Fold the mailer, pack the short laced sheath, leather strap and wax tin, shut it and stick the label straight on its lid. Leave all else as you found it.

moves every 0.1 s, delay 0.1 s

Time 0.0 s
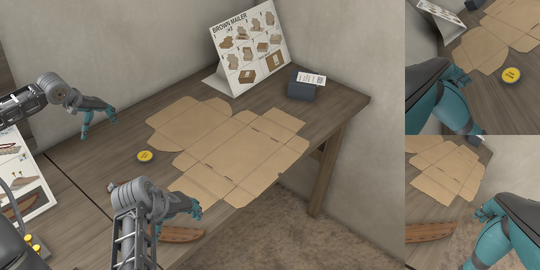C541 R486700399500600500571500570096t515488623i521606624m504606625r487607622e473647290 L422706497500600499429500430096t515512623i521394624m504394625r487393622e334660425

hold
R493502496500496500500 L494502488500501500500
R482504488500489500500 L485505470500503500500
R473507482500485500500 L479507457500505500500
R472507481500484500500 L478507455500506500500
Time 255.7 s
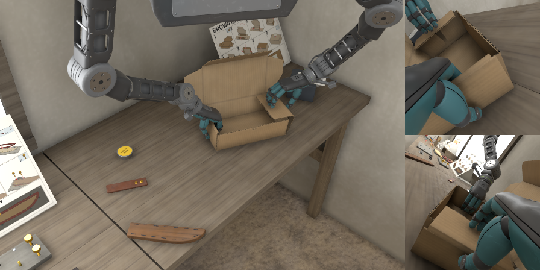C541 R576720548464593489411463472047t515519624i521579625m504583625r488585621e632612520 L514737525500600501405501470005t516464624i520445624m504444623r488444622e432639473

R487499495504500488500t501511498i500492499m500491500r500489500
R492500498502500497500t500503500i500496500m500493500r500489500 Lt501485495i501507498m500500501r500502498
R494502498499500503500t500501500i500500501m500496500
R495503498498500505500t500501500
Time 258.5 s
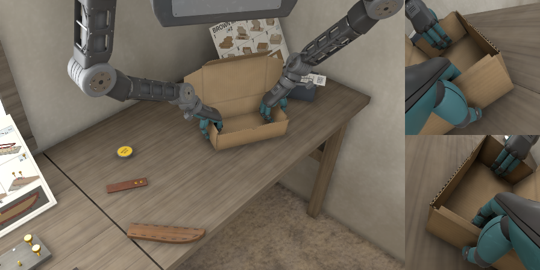C541 R575733548515599505405516471019t515531623i521562623m504567624r488567621e633608527 L514737525500600500405501470005t515464623i520445624m504443623r487444623e432639473

Rt501515496i500495499m500497500 Lt501484494i500507497m500499501r500501499
R497502499t501516496i500495499m500497500r500497500
R497503499500499500500t501517494i500494498m500496499r500497500 Lm500501500r500500499
Rt501518494i499493498m500496499r500497500 Lt500484494m500500501r500501499
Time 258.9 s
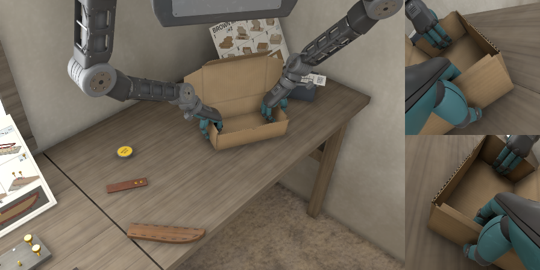C541 R575734548516599505406517471011t515535622i521558623m504563623r488563621e632609528 L514737525500600500405500470005t516464623i520445623m504443624r487444622e432639473

R496501498500500500500t502519493i499494498m500496499r500497500
Rt502520493i500494499m500497500
Rt502521492i500493498m500497500r500498500
Rt502522491i500491497m500497500r500498500
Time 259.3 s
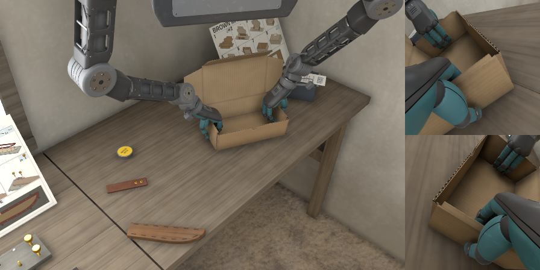C541 R576734548517598506406518471006t515537622i521556623m504558623r488559621e632609528 L514737525500600500405500470005t516464623i520445623m504443624r487444622e432639473

Rt503524490i499489496m500496499r500497500
R496501499t503526489m500495498
R497500499t503528488i499488496r500498500
R498500500t503528487i500488495m500495498r501495498
R499499500t504529486i500486494r501494498
Rm501494497
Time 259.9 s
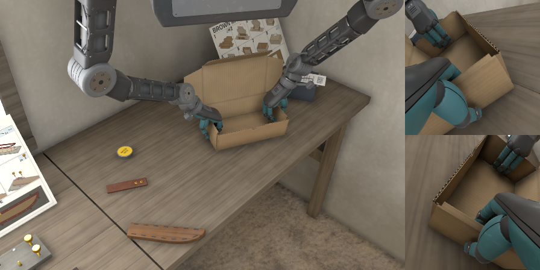C541 R576733548517598505406518471004t515537623i521556624m504557623r488557622e632608528 L514737525500600501405501470005t516464623i520445623m504443624r487444622e432639473

Rt504530485m501493497
Rt504531484i499485493
hold
Rt504533483i499484493m500492496r500494497
R500502500499500502500
R500506500498500505500t505534482i500483492
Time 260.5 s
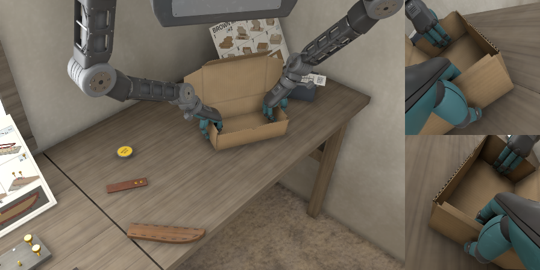C541 R576733548516599505406517471004t515537623i520556624m504557623r487557622e632608528 L514737525500600501405501470005t516464623i520445623m504443624r487444622e432639473

R501509500498500507500t505535481i500482492m500491496
R501512500498500507500t506537479i498482491m500493497
R502515499498501507500t505537479
R503518498498500507500i493485493
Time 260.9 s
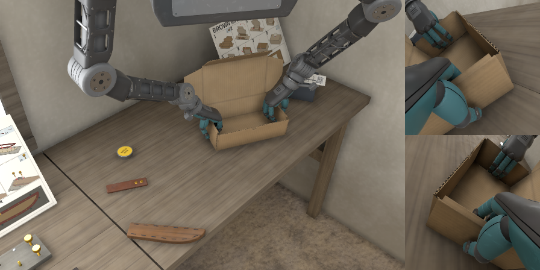C541 R575735549506600502405507470003t517536623i528553623m504555622r487556620e631610526 L514737525500600501405501470005t516464623i520445623m504443624r487444622e432639473

R503517497499500506500
hold
R500509498i495483491r501495499 Lt499483494m500499501
R500505498
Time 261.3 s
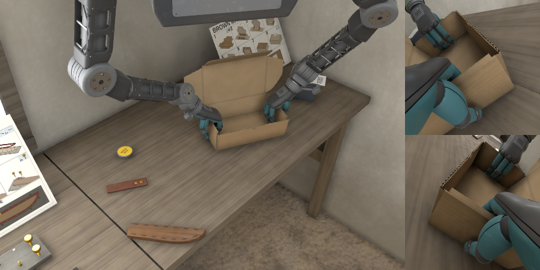C541 R576737549500600501404500471003t515538622i524555624m504557623r487557621e630613523 L514737525500600501405501470005t516464623i520445623m504443624r487444622e432639473

R500503498
R500503497
R500503497499500500500
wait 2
R500503498t502520492i495491497m500496499r500497499
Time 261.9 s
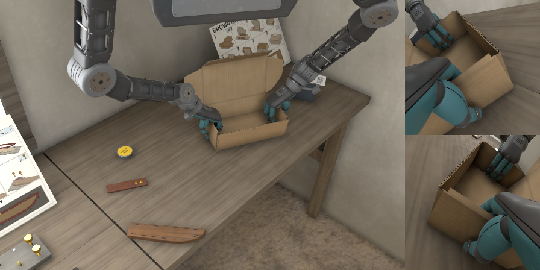C541 R576737549500600501404500471004t516538623i527555624m504557623r487557622e630613524 L514737525500600501405501470005t515464623i520445623m504443624r487444622e432639473

Rt500501500i500499500m500499500r500499500
R500503499t500498500i501502500m500502500r500502500
R500503500t500498500m500503500r500503500
R501501501i501502500m500502500
R501500501t500499500m500499500r500502500
R501494501t500499500i500503501m500500501r500503500
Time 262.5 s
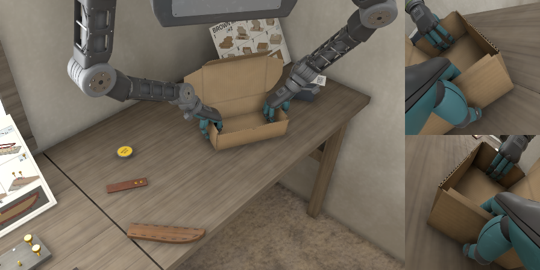C541 R576737549500600500404500471009t515534623i528556623m504559623r487560622e630614524 L514737525500600501405501470005t515463623i520444623m504443624r487444622e432639473

R501488501t500499500i499503501
R501485501
R501486500i498501500m500499499
R501492500 Li500509497r501501500
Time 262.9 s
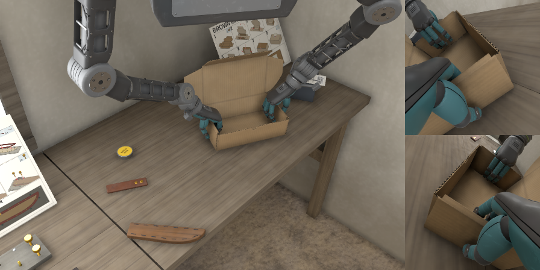C541 R576733549500600500404500471012t515533623i527560624m504561625r487563622e632610524 L514737525500600501405501470005t515463623i520444623m504443624r487444622e432639473

Rt500498501i497501500m500501500
Rt500501500i495501500m501500500r500495500
Rt501509498i495496499m500497499
R501500501500500499500t502518494i497491497m500494498r500497499 Lt500480492i500511496m500501500
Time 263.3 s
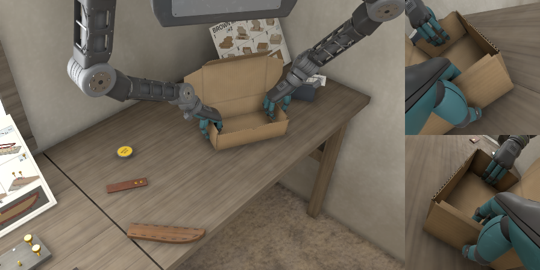C541 R576731549500600500404500471015t515532624i524562625m504562625r487562622e633609524 L514737525501600501405501470005t515463623i520444624m504443624r488444622e432639473

R499501505501500496500t502518493i499490497m500494498r501495498 Lt501476489i499513494m500502499
R495501509502500493500t501513495i500493498 Li499514494
R493502511503500492500t500507497i500496499m500497499r500497499e495498516 Lr500502500
R493502512504500492500t500505499i500499500m500499500r500499500 Li501513495
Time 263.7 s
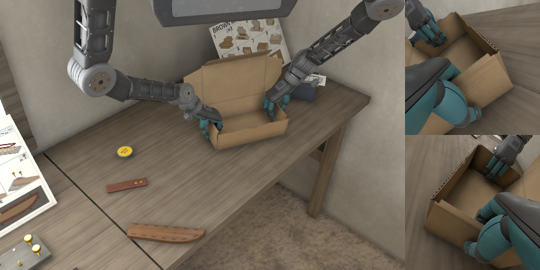C541 R575731551505600501405506471005t516538622i521557623m504559624r488559621e633608527 L514737525501600501405501470004t515463623i519444623m504443624r488444622e432639473

R495502509t500503500i500502501m500501501
Rt499501500i500503501 Lr500498500
Rt499500500i500503501m500501501r500499500
Rt499502499i499500500 Lt501477490m500500501r500502499
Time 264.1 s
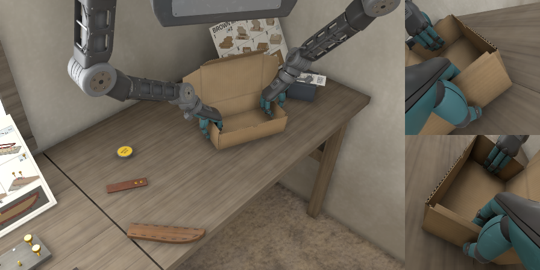C541 R574731554512599505405513471008t516536623i521558624m504559625r488559622e632608531 L514737526501600501405501470004t516462623i521444624m504443624r488444623e432639473

R500501500500500499500t501510497i499495499m500497499r500498499 Lr500505498
Rt502519492i499490496m500495497r500496499
Rt502521492i500490496m500494497 Lt500477490i499514494r500501500
Rt502521492i500491497m501494498r500496499
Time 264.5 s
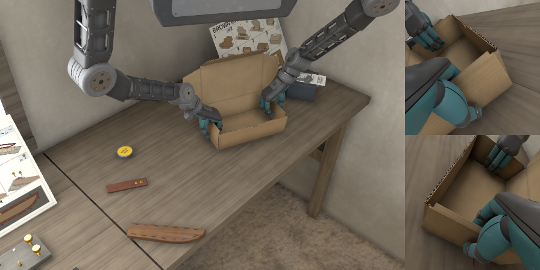C541 R574731555513599505405514471006t516537623i520557624m504559624r487559622e631608531 L514737526501600501405501470004t517462623i521444624m504443624r488446622e432639473

hold
Rr501495498 Li499515494r500499500
hold
Lt499482493i499512496
Rr500496499 L499504498t500494498i499504499r500501500
Lt500501500i500499500m500499500r500499500
L499503498t500502500i500497500m500497500r500498500
L499502498
L499500498
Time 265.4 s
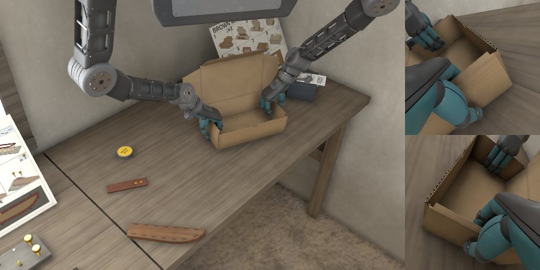C541 R574731555513599505406514470005t516537623i521556624m505558625r487559622e631608531 L514737526500600501405501470007t517465623i521443624m504443624r488444622e432639473

L499499499
L499494500i501500500
R500500500500501500500 L500488500
L500485500
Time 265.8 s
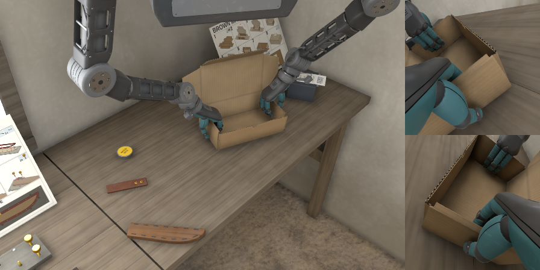C541 R574731554513599505406514470005t516537623i521556624m505558625r487559622e631608531 L514736525500600500405500470010t517465623i521440624m504440625r488442622e432639473

L500486500
L500491500i499502500
hold
Li500502500
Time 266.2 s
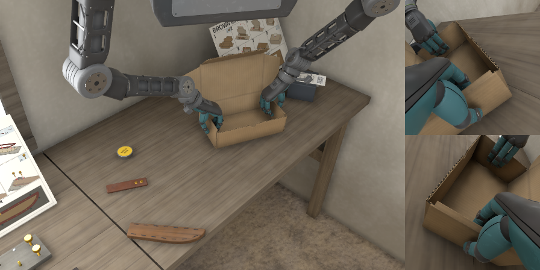C541 R574731554513599505405514471005t516538623i521556624m505558625r487559622e631608531 L513730525500600500405500470010t516465623i521441624m504440625r488442622e430638470

Ri500490496r501495498
Lt500505500i500496500m500495500r500492500
Lt499508500i500493500m500494500r500490500
Lt499507501i500493501m500495501
Lt499503501
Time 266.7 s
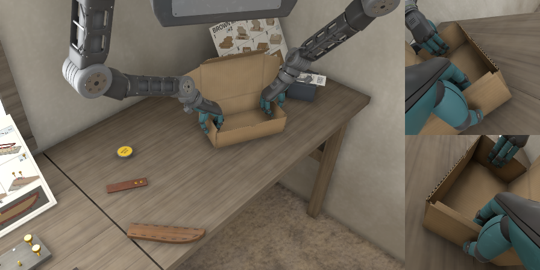C541 R574731554513599505405514471005t516537623i522556624m505558625r488558622e631608531 L514730525500600500405500470017t516469623i521438624m504437624r488436622e430638470

Lr500500499
Lm500499500
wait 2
R500504500499500502500t501517493i499492497m500495498r500496499
R500507500499500504500t500515494i499493497m500496498r500497499
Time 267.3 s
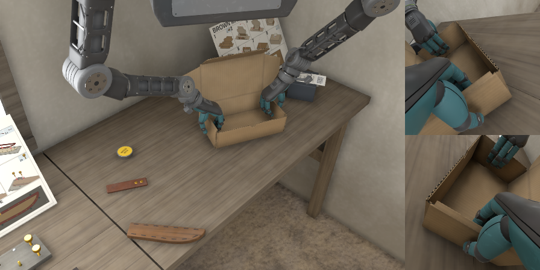C541 R574731554513599505405514471005t516537623i522556624m505558625r488558622e631608531 L514730525500600500405500470024t515473624i521434625m504434625r488433621e430638470

R501510500499500504500t500514495i499494498m499497499
R501512500499500504500t500513495i499496498m499498499
R501512500498500504500t501512496m500499500
R501512500498501504500i500496499
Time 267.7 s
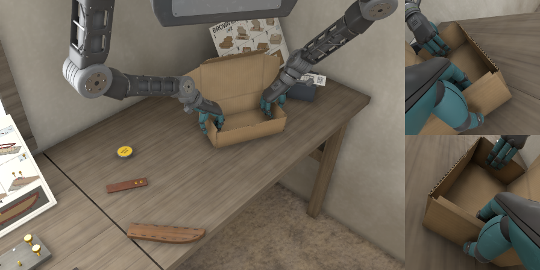C541 R574734555507600503405507470005t515537623i521556624m504557624r488558621e630611529 L514730525500600500405500470024t515473624i521434625m504433625r488433621e430638470

R501512500498501504500t501511496 L499500500
R501511499499500504500i500496499
R500508499
hold
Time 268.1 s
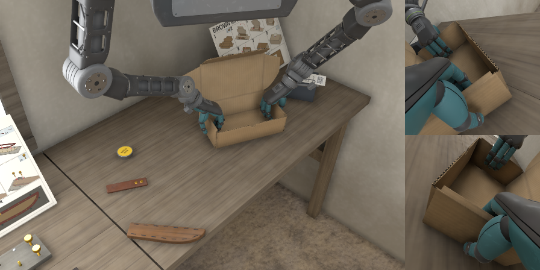C541 R574737555500600500405500470005t515537623i521556624m504558624r488558621e627614527 L514730525500600500405500470024t515473624i521434625m504433625r488433621e430638470

hold
R501506499t501505499i500498500r500499500 L499505500
R501504500t500501500i500500501m500500501r500501500 L499509500
R500503500t500499500i500502500m500502500r500502500 L500511500
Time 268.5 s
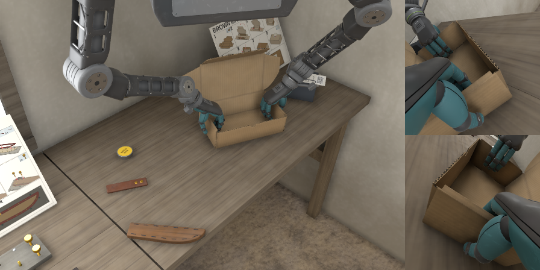C541 R574737555500600500405500470005t515536623i521556624m504557624r488558621e627614527 L514731525500600500405500470024t515473624i521434625m504433625r488433621e430638471

R501502501i500502500 L500511499
R501501501 L500511499
R500499501501500501500 L500510500
R500493502507500503500 L500506501
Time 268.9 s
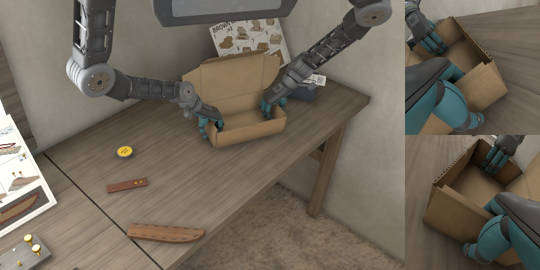C541 R574737555500600500405500470008t515535623i521557624m504559624r488560622e627614528 L514736525500600500405500470024t515473624i521434625m504433625r488433621e432639473

R500488502514501505500
R500488500517500507500
R500490499517500507500m500499500r500499500 Li499497501
R500493499517500507500
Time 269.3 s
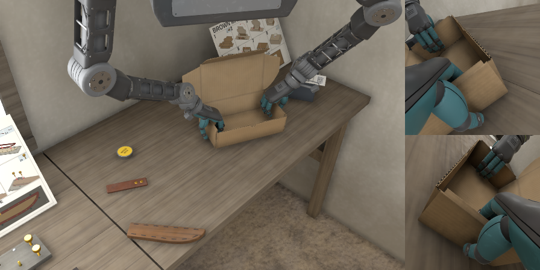C541 R573733556493598517405498470010t515535623i521559624m504560624r488560622e632611521 L514737525501600500405501470023t515473624i522436625m504434625r488433621e432639474

R500496498518500507500 Li499496501
R500498498518500507500i500498499
R502498498516500506500m500498499
R502499499511500503500t500502499 Li500496501
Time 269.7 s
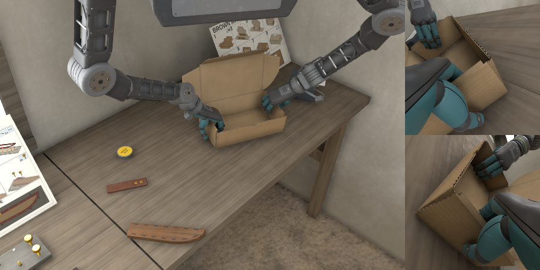C541 R573730556483589541405496470011t515534623i521559624m504560625r488560622e634613507 L514737525501600500405501470023t515473624i521435625m504434625r488433621e432639474

Li500496501
Rt500503499 Li500496501
Rt500501500i499502500m500501500r500497500 Li500495501
Rt501507499i499498500m500499500 Lm499500500
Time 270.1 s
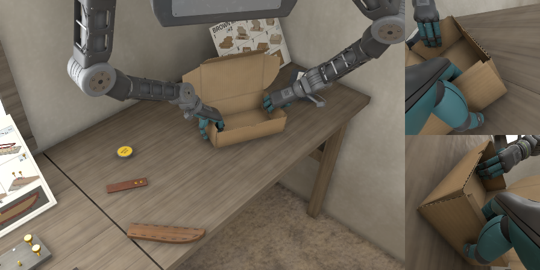C541 R573730556481585550405497470010t515534623i521559624m504559624r488560622e632614501 L514737525501600500405501470024t515473624i521435625m504433625r488433621e432639474

Rt501514496i499494498m500497499r500497499
Rt502516494i500491497m500495498r500496498
Rt501515494m500495498
Rt501514495 Li500494502m500500501
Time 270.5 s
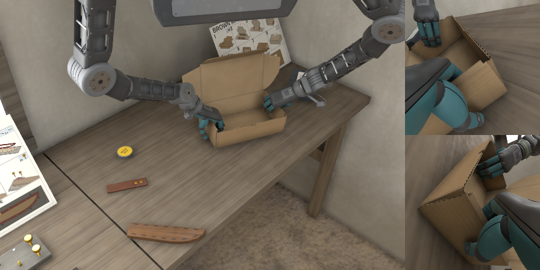C541 R574730556481585550405497470005t515537623i520557624m504558624r487559622e632614501 L514737525501600500405501470023t515473624i521435625m503434625r488433621e432639474

hold
Rm500496499 Lm501500501
hold
R499503500
R499507500 Li500493501
R500510500t502515495r501497499 Lm500499500
R500512499i500494499
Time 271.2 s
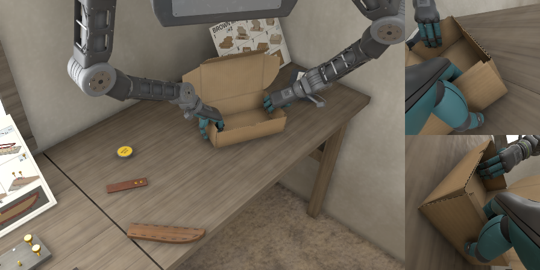C541 R573731556481585550405497469005t514537623i521556623m504557624r487558621e632615501 L514737526501600500405501470023t515473624i521435626m504434626r488433621e432639474

R499513499
R500512499t505515495 Lm500499500
R500509499
Li500493501
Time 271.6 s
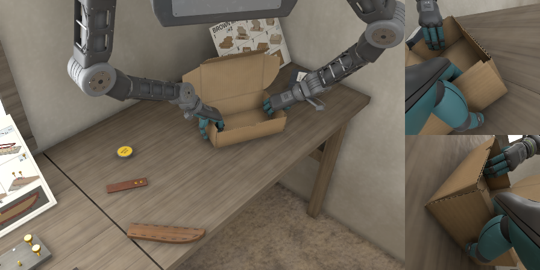C541 R573734556481584550405497469005t512537623i521556624m504557624r488558621e629618501 L514737526501600500405501470024t515473624i521434625m504434625r488433621e432639474

hold
hold
R499505501503500501500t507515495
R499505502507500503500
R498505503508501503500
